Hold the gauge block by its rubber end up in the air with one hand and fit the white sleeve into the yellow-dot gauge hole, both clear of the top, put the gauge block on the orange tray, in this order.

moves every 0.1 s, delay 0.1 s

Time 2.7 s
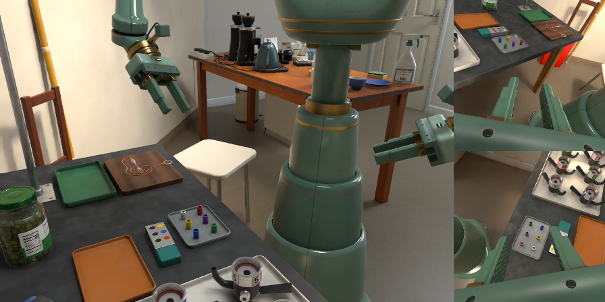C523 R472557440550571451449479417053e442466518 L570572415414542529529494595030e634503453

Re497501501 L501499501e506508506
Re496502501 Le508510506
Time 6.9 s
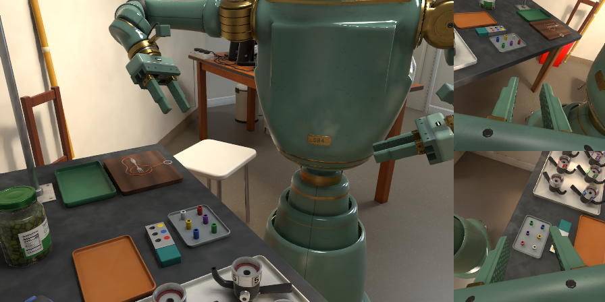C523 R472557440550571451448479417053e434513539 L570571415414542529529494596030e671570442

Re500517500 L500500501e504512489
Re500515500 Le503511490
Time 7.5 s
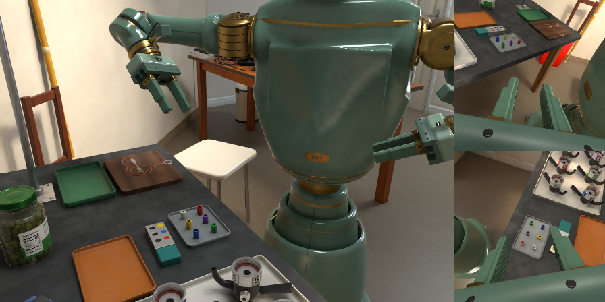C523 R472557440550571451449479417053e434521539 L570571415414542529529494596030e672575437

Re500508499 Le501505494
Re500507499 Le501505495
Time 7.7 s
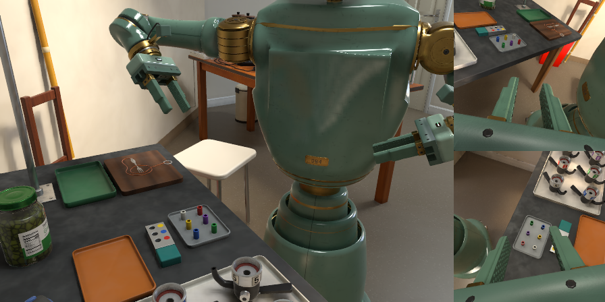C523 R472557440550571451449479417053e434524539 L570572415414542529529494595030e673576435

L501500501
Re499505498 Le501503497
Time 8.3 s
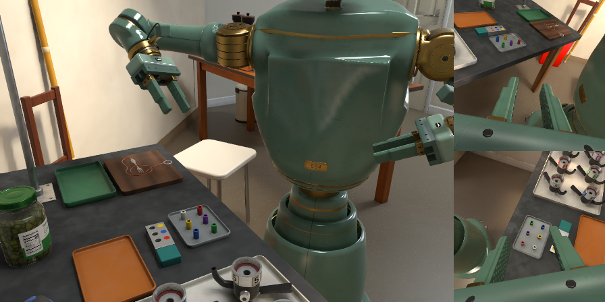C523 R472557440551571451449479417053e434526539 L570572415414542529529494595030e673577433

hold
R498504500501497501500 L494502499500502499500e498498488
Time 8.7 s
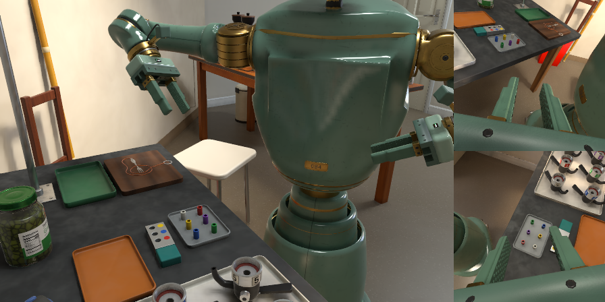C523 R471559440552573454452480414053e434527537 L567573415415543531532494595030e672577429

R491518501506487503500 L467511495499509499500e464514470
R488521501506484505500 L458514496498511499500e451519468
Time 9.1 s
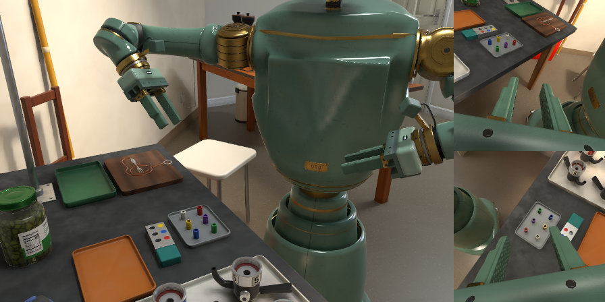C523 R466567441555579473475485404053e430529527 L550578413421545543546495589030e653584415

R487519501506480508500 L451516501497508498500e444512482
R487517501505481509500 L450515504497506498500e447510488
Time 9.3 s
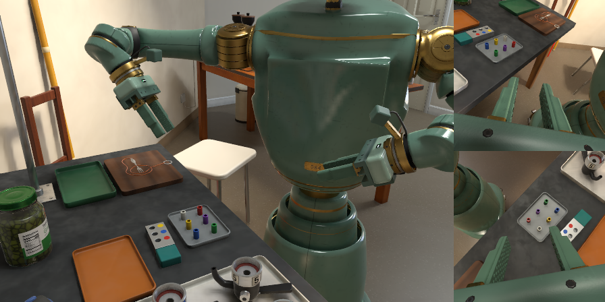C523 R463571441554583485490488401053e428531521 L539582412425547547551496586030e641586411

R487516501504481509500 L449515506497504498500e448508492
R487515500502481510500 L449515508497503498500e450507497
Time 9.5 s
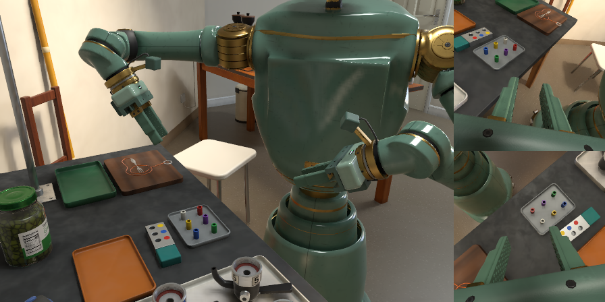C523 R461575441550587495505491401053e427532516 L528585414428549549555497584030e630588409

R487514500502481510500 L450515510497501498500e451506501
R486513500501481510500 L451515512496500498500e454505505
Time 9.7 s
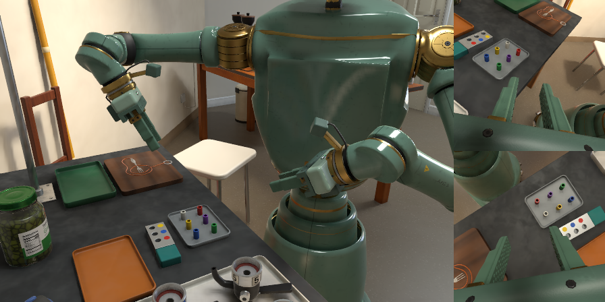C523 R458578441544590502520493402053e426534511 L517588415430551549556497583030e619589408

R486513499500480510500 L450515514496499498500e454503508
R487512499499480510500 L450514515497497498500e455502511
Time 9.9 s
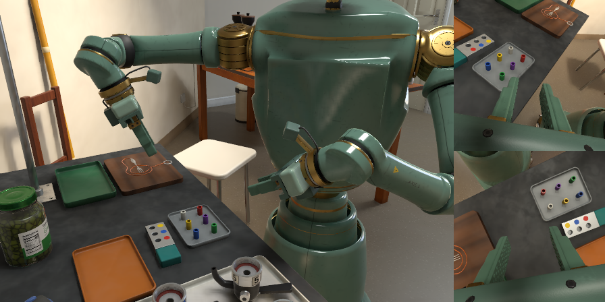C523 R455581440537593508535495406053e426535508 L507592418431553548556498583030e609590409

R487512498499480509500 L450515516497497498500e456501513
R487511498498481509500 L452516516497497498500e457499515
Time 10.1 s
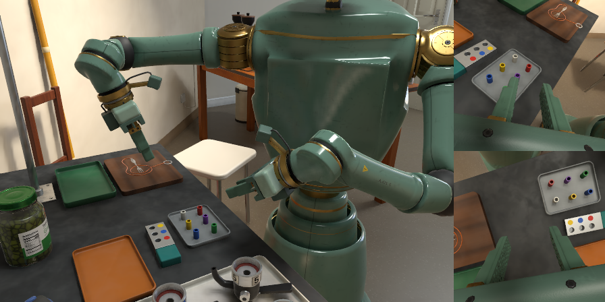C523 R452584440529595512548496413053e426536505 L496595421431556546555499584030e600590412

R488511497497481509500 L452517516497497498500e459496517
R489509498497482508500 L458517514497497498500e464496518
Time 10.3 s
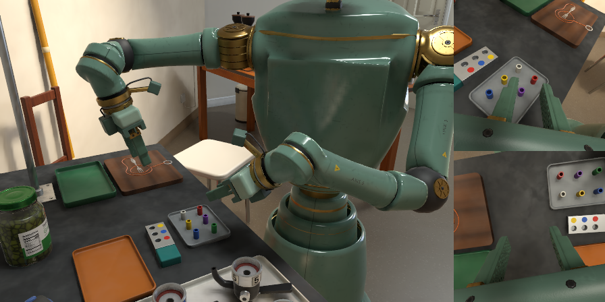C523 R449586439521597514561498420053e426536503 L486599424431558544553499585030e591589415

R490508498497484507500 L466517513
R493506498497489505500 L478516510
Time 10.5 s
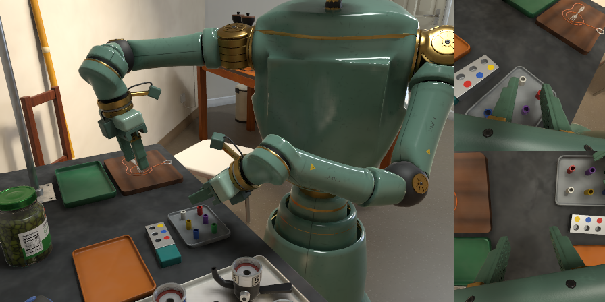C523 R447588439515598514570500429053e426537502 L478603427432559543553500585030e584588418

R496503499498493503500 L487512507499499500500
R498501500499496502500 L494507503
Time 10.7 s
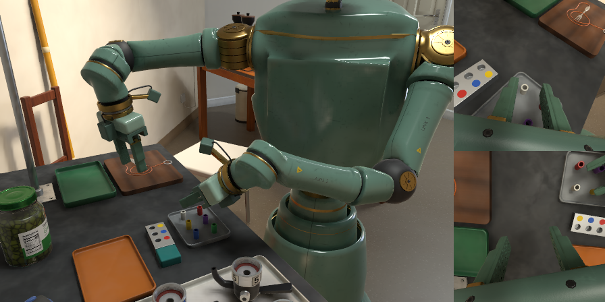C523 R446589438512598513574500433053e426538502 L475605428432560542552500585030e582588420

hold
hold
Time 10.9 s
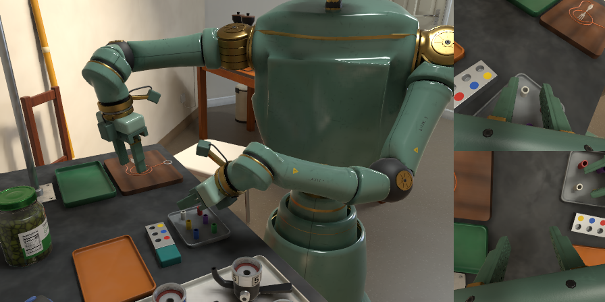C523 R445589438511599513575500434053e426538502 L474606428432560542552500585030e581588421

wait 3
R501499501
hold
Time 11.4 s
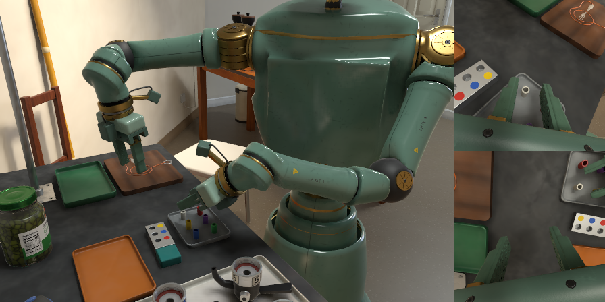C523 R446589438511599513575500434053e426538502 L475606428431560542552500585030e582588421

hold
hold
L498503502
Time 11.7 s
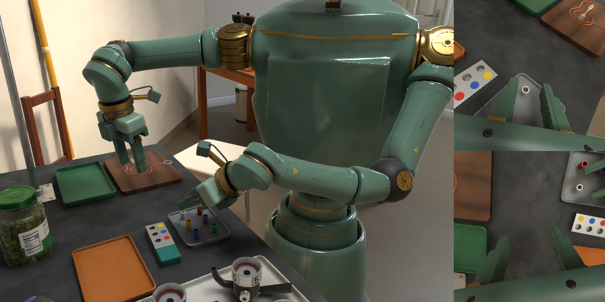C523 R446589438511599513575500434053e426538503 L475606428431560542552500585030e582588421

L495507503
L494510503
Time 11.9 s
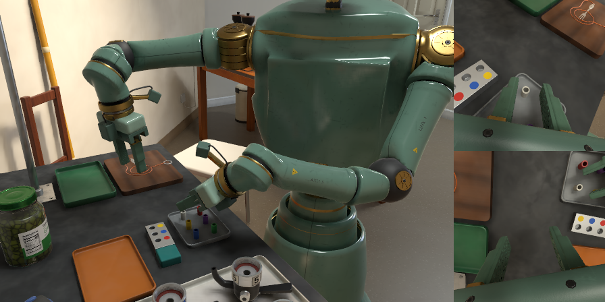C523 R446589438511599513575500434053e426538503 L474607429431560542552500585030e581588421

L495511503
L497509502
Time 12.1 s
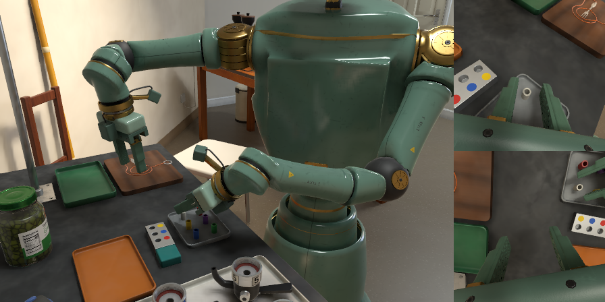C523 R446589438511599513575500434053e426538503 L472610429431560542552500585030e580588423

L498507501
L499504501
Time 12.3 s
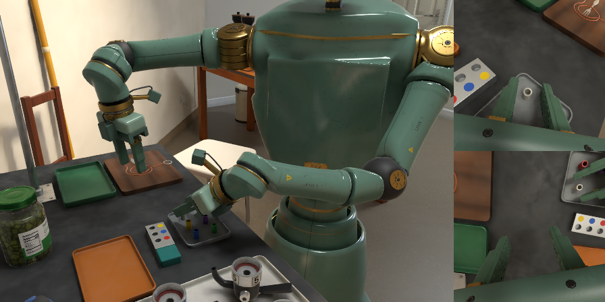C523 R446589438511599513575500434053e426538503 L472612430431560542552500585030e579588423

hold
hold
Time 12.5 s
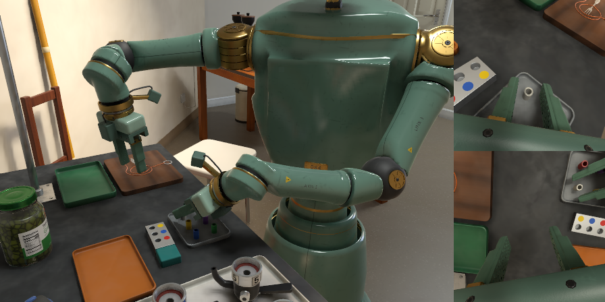C523 R446589438511599513575500434053e426538503 L472612430431560542552500585030e579588424

hold
hold
L500499500500500500470
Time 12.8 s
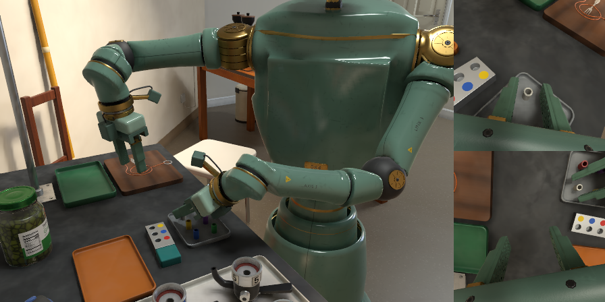C523 R446589438511599513575500434053e426538503 L472612430431560542552500585030e579588424

hold
hold
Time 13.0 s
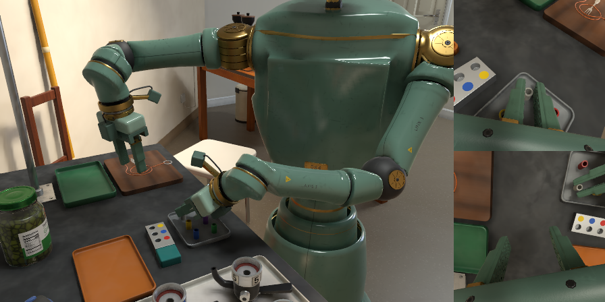C523 R446589438511599513575500434053e426538503 L472612430431560542552500585011e579588424

hold
L501499500
R502501496500498500500 L501493500
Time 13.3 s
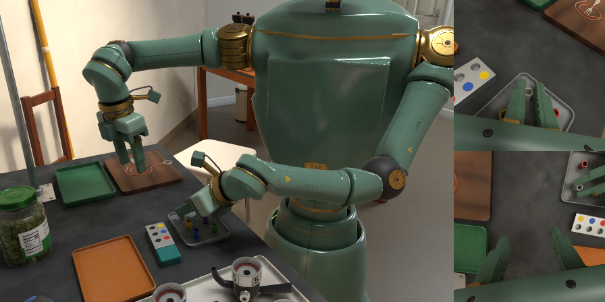C523 R446589438511599513575500434053e426538503 L472612430431560542552500585011e579588423

R505502491500494500500 L502486499
R509503485500489500500 L504476496
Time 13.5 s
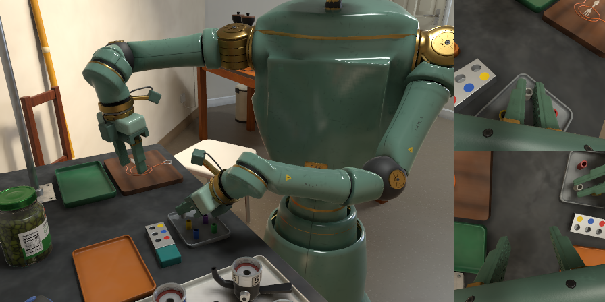C523 R446590437510599513577500437053e426538500 L472609429431560542552500585011e579588423

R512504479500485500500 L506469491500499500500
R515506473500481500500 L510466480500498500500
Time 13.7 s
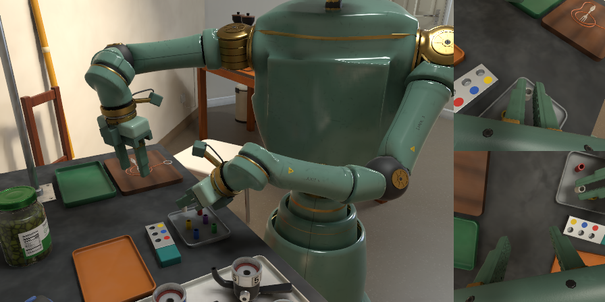C523 R449591432509599514584500445053e427540495 L473603428431560541551500586011e580586420

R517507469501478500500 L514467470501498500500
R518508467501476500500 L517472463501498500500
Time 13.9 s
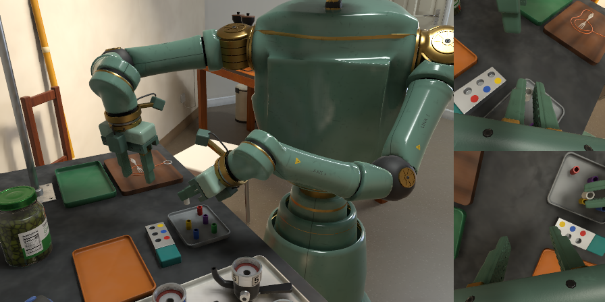C523 R453592426507598516591500460053e429542486 L476596421430560540550500587011e582584415

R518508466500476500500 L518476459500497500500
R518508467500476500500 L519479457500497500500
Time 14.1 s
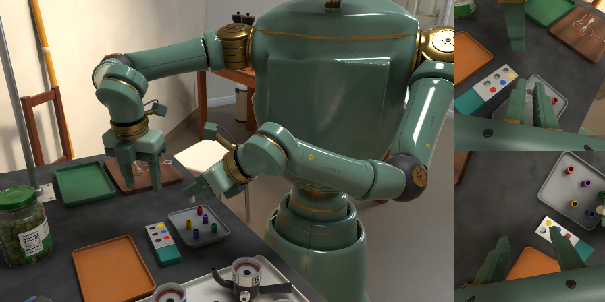C523 R456594419504598518597500477053e432544477 L480591413429559538548500588011e585581410

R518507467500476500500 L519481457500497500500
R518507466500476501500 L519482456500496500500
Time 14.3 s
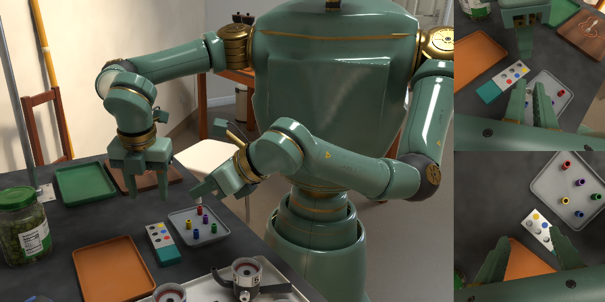C523 R460596412502598519600499494053e436546469 L484587403428559537546500589011e588578406

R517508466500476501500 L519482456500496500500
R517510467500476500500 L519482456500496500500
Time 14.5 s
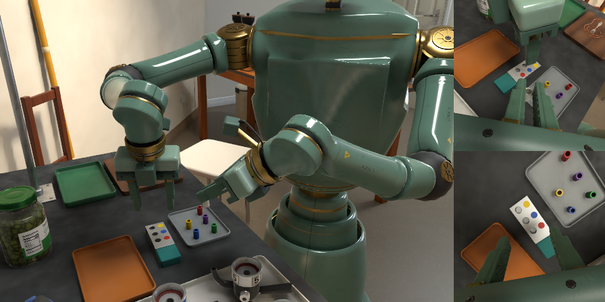C523 R464598404498598520599500512053e441548461 L489583394427559535543500590011e591575402

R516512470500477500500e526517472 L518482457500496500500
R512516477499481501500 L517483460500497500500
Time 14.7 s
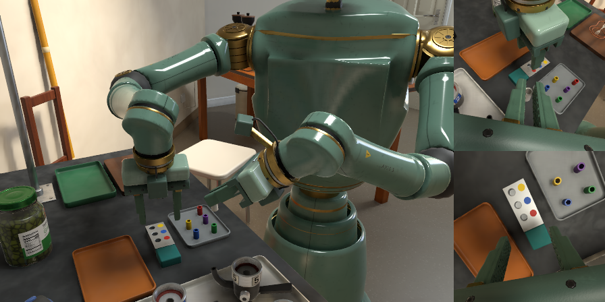C523 R468600398495598519596499529053e446551455 L493579384426559533540499592011e593572398

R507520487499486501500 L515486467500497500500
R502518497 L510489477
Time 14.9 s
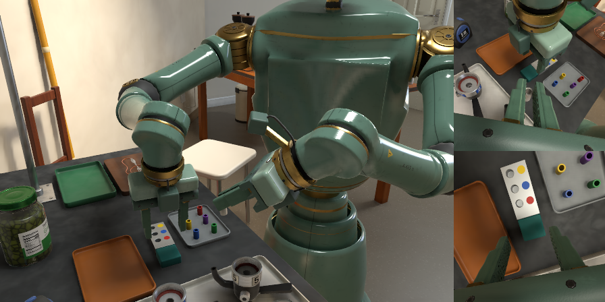C523 R470605395493598519592499540053e450555452 L496576377426559532539499592011e595568396

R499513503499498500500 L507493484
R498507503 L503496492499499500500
